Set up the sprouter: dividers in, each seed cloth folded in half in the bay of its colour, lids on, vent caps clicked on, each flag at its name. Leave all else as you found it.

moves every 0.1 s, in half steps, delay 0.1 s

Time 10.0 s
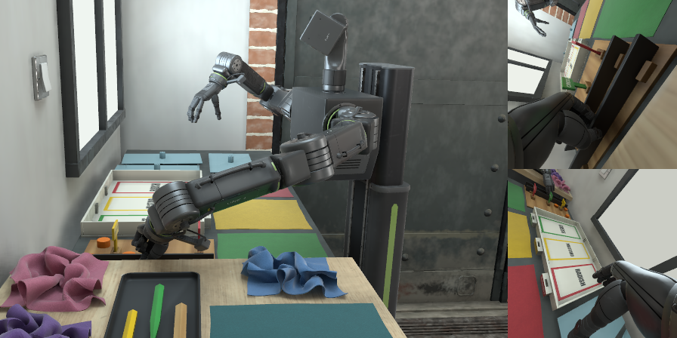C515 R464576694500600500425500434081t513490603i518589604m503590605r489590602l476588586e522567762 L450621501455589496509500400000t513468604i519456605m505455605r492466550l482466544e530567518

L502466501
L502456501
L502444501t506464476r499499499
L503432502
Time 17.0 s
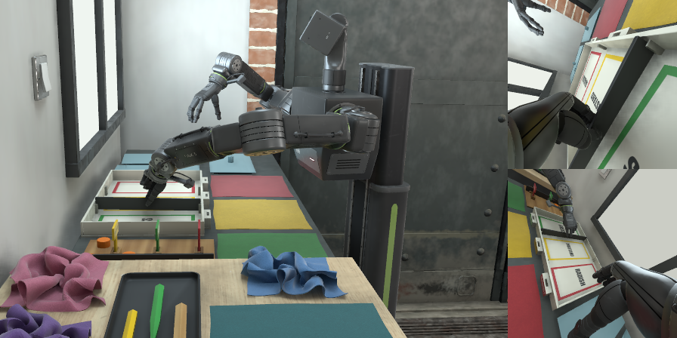C515 R464576695500600500425500434081t513490603i518589604m503590605r489590602l476588586e522567762 L433620605455589505505509401000t512467603i519455605m505455604r491464547l482465543e507558537

hold
hold
hold
L503504500
L503506500
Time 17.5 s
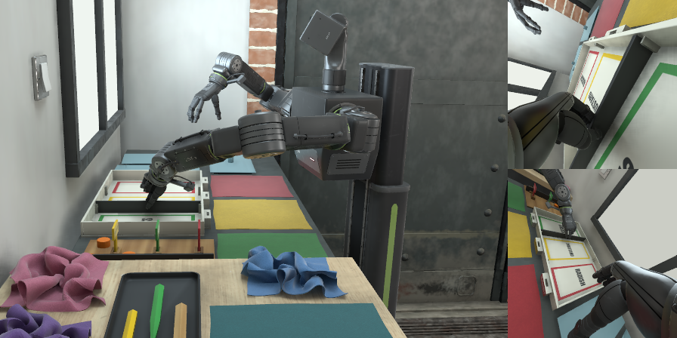C515 R464576695500600500425500434081t513490603i518589604m503590605r489590602l476588586e522567762 L433622605455589505505509401000t512467603i519455605m505455604r491464547l482465543e507559537

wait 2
L501506498t503472485i497515492m499514491
Lt501490497i499505498m500505498
Lt500501500i500499500m500499500
Lt500501500m500499500
Lt500501500i500498500m500498500
Lt500501500i499498500m500498500
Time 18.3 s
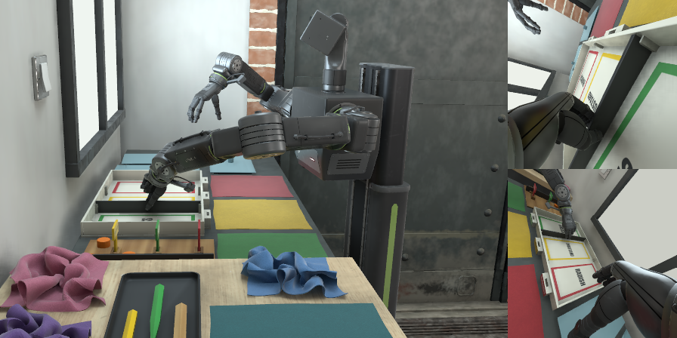C515 R464576695500600500425500434081t513490603i518589604m503590605r489590602l476588586e522567762 L433623605455589505505509401004t512470604i519454605m505454605r491464547l482465543e507559537

Lt500505500i500494500m500494500r500501501l500501501
Lt501510500i500490500m500491500r500501504
Lt501508500m500492500r500501503l500501504
Lr500502503
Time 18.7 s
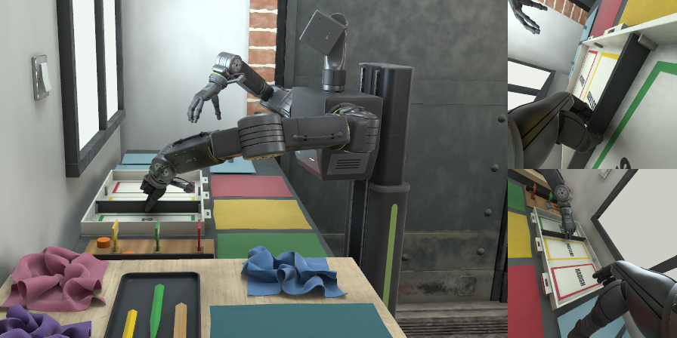C515 R464576695500600500425500434081t513490603i518589604m503590605r489590602l476588586e522567762 L433623605455589505505509401014t512474604i519448605m505448605r491465549l482466543e507560537

Li501498500m500498500r500501504
Ll501501503
Lr500499503l501501503
Lr500500502
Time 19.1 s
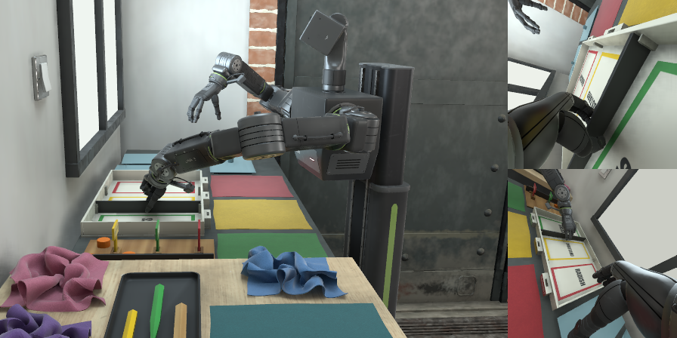C515 R464576695500600500425500434081t513490603i518589604m503590605r489590602l476588586e522567762 L433623605455589505505509401024t513479604i520443605m505443605r492466553l482467547e507559537

hold
Ll500500501
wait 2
L503490500
L503480500
L502462497
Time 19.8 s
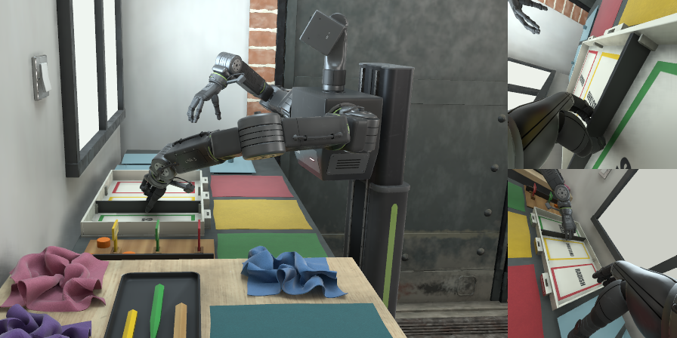C515 R464576695500600500425500434081t513490603i518589604m503590605r489590602l476588586e522567762 L433623605455589505505509401024t513479604i520443605m505443605r492466555l482467550e507559537

L503448495
L504432483e515460489
L506426470e519462484
L508432444
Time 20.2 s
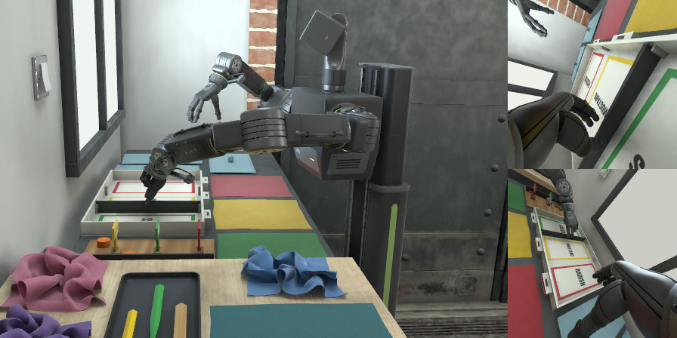C515 R464576695500600500425500434081t513490603i518589604m503590605r489590602l476588586e522567762 L433616604455589505505508401024t513479604i520443605m505443605r492466555l482467550e508555536

L512444420
L513458402
L515464393e551506453
L514468390499500502500e550506457
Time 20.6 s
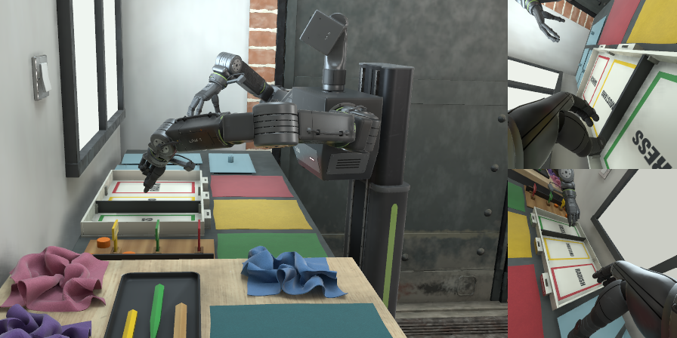C515 R464576695500600500425500434081t513490603i518589604m503590605r489590602l476588586e522567762 L434605593455589505505509401024t513479604i520443605m505443605r492466555l482467550e515552530

L514468390e549504461
L514468390e543508467
L514468390e540504472
L515472388500502500500e537508475
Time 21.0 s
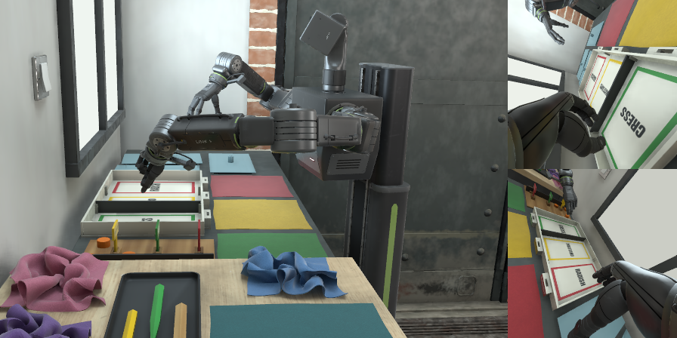C515 R464576695500600500425500434081t513490603i518589604m503590605r489590602l476588586e522567762 L436600575454589505505508400024t513479604i520443605m505443605r492466555l482467550e524553522

L515476388e532508479
L515484388e527512482
L514488387e521506488
L514494387
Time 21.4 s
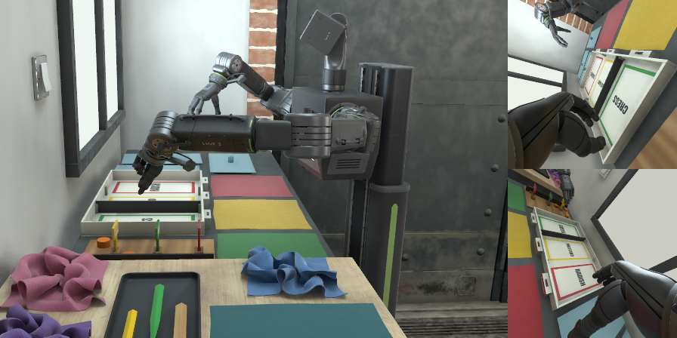C515 R464576694500600500425500434081t513490603i518589604m503590605r489590602l476588586e522567762 L439596556454589506504509400024t513479604i520443605m505443605r492466555l482467550e530555518

L514498387
L514502387
L514504387
L514506387e485510507
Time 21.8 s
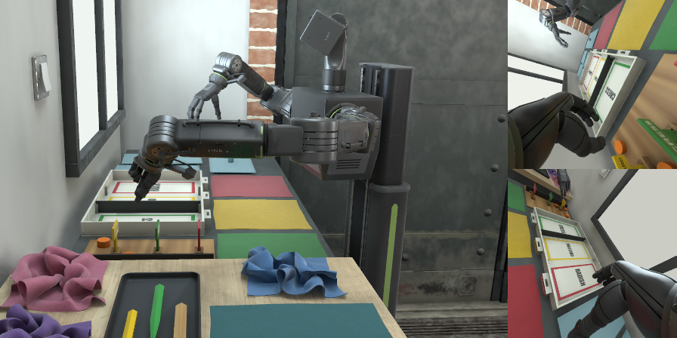C515 R464576694500600500425500434081t513490603i518589604m503590605r489590602l476588586e522567762 L441595537454589506504509400024t513479604i520443605m505443605r492466555l482467550e532556517

L513512392e476508513
L510530409
L508552430
L504570459
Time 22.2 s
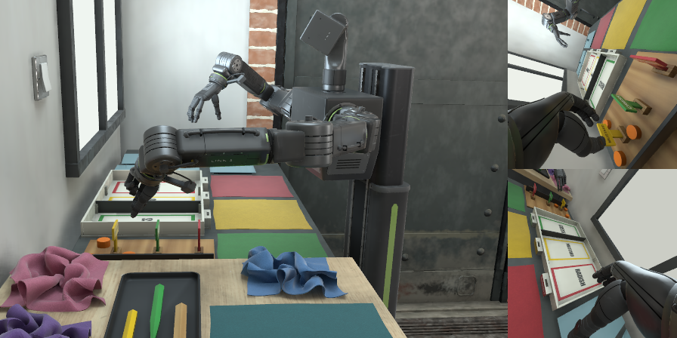C515 R464576694500600500425500434081t513490603i518589604m503590605r489590602l476588586e522567762 L443597518454589506504509401024t513479604i520443605m505443605r492466555l482467550e530559518

L504580481
L502576497
L502570501
L502558501
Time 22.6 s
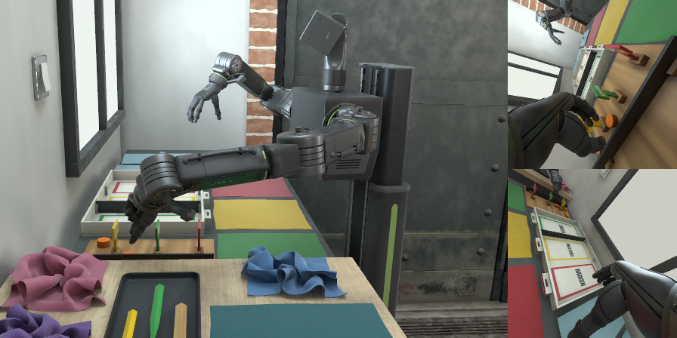C515 R464576694500600500425500434081t513490603i518589604m503590605r489590602l476588586e522567762 L443610513454589506504509400024t513479604i520443605m505443605r492466555l482467550e527565520

L503550502
L502538501
L502528501
L502516501
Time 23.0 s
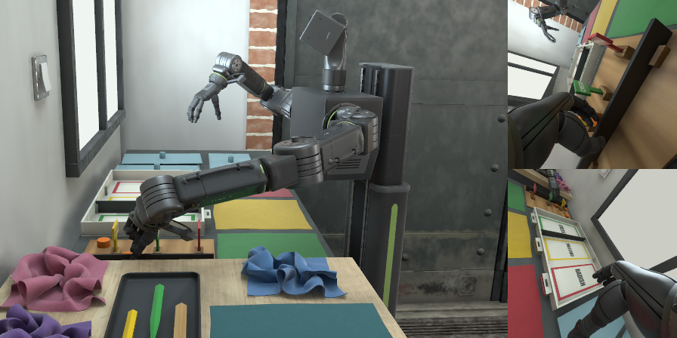C515 R464576694500600500425500434081t513490603i518589604m503590605r489590602l476588586e522567762 L443619513454589506504509400024t513479604i520443605m505443605r492466555l482467550e526569520

hold
hold
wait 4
L503498502
hold
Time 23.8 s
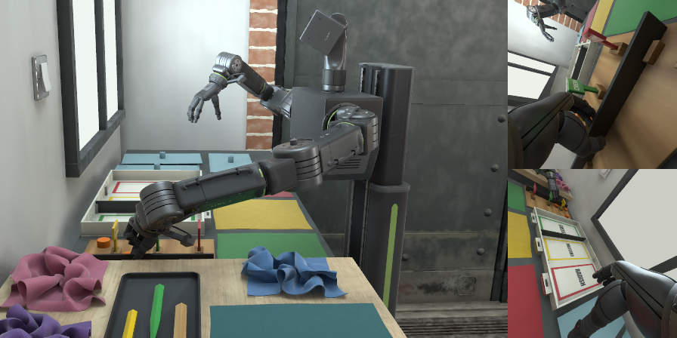C515 R464576694500600500425500434081t513490603i518589604m503590605r489590602l476588586e522567762 L443621513454589506504508400024t513479604i520443605m505443605r492466555l482467550e525571521

hold
hold
Lt500499500i500503500m500502500
Lt500496500i500505500m500504500
hold
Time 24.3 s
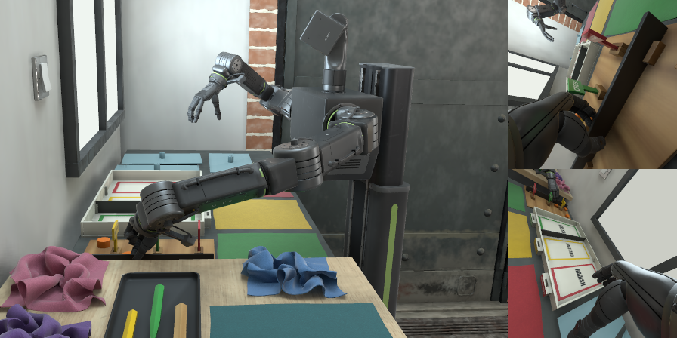C515 R464576694500600500425500434081t513490603i518589604m503590605r489590602l476588586e522567762 L443621513454589506504508400023t513479604i520444605m505444605r492466555l482467550e526571521

Li500505500m500504500
Lt500497500i500505500m500504500
Li500505500m500504500
Lt500497501i500505500m500504501
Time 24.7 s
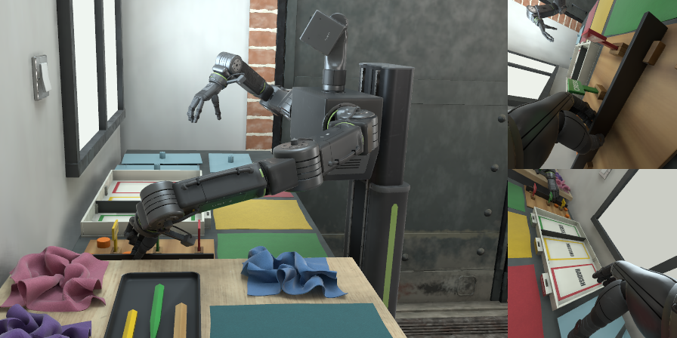C515 R464576694500600500425500434081t513490603i518589604m503590605r489590602l476588586e522567762 L443621513454589506504508400013t513475604i520450605m505449605r492466555l482467550e526571521

Lt500497501i500505500m500504501
Lt500496500i500506500m500505500
Lt500494500m500506500
Li499502499
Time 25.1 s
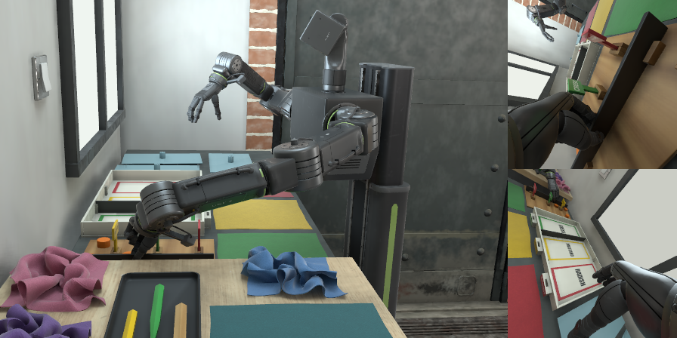C515 R464576694500600500425500434081t513490603i518589604m503590605r489590602l476588586e522567762 L443621513454589506504508400005t513472605i521455606m505454606r492466555l482467550e526571521

Lt501483494i497509496m499507496r500500499l500500499
L502500501t504469484i495516492m499513491r500500498l500500498
Lt506460473i494522488m498518486r500500497l501500498
Ll501499498
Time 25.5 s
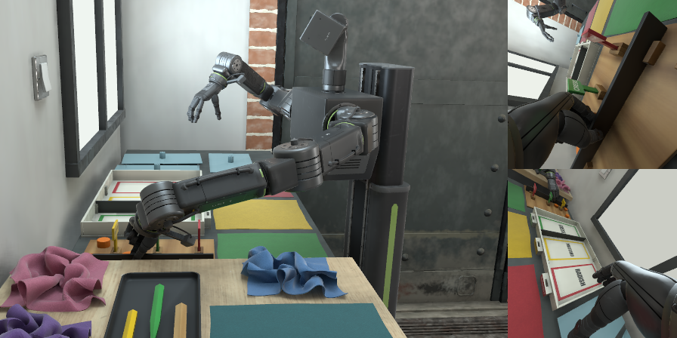C515 R464576694500600500425500434081t513490603i518589604m503590605r489590602l476588586e522567762 L443621513454589506504508400000t513469605i520456606m504456605r492466554l482467549e526571521

Lt506461475i493523488m499519487r500500498l501499498
Lt506462475i493523487r500500498
L502494501m498520487r500500498l500500498
L502486501
